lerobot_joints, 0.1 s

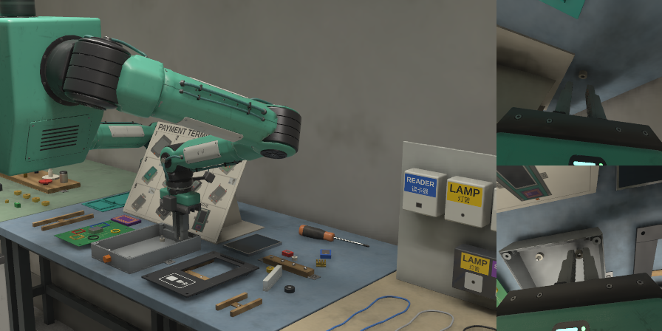R joints 69 22 -106 105 -117 73 -90, 450 -30 40, 1 0 -100, 0 -100 0, 13. L joints 48 24 -28 40 72 -77 95, 755 309 34, 13 -57 -81, 97 23 0, 23. Torso joints 784. Base. Camera -654 -1344 638, 70 68 -23, 70 -72 0
{"right_j1.pos": 69.2, "right_j2.pos": 22.0, "right_j3.pos": -105.9, "right_j4.pos": 104.7, "right_j5.pos": -116.5, "right_j6.pos": 73.4, "right_j7.pos": -90.3, "right_grip.pos": 12, "left_j1.pos": 48.3, "left_j2.pos": 23.6, "left_j3.pos": -28.0, "left_j4.pos": 39.5, "left_j5.pos": 72.1, "left_j6.pos": -77.2, "left_j7.pos": 94.9, "left_grip.pos": 21, "t1.pos": 784.4, "forward.pos": 0.0, "left.pos": 0.0, "turn_left.pos": 0.0}

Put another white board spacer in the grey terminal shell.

{"right_j1.pos": 68.8, "right_j2.pos": 21.8, "right_j3.pos": -106.1, "right_j4.pos": 104.9, "right_j5.pos": -117.0, "right_j6.pos": 73.4, "right_j7.pos": -89.8, "right_grip.pos": 0, "left_j1.pos": 48.6, "left_j2.pos": 23.6, "left_j3.pos": -27.8, "left_j4.pos": 38.5, "left_j5.pos": 72.2, "left_j6.pos": -77.2, "left_j7.pos": 94.2, "left_grip.pos": 21, "t1.pos": 784.3, "forward.pos": 0.0, "left.pos": 0.0, "turn_left.pos": 0.0}
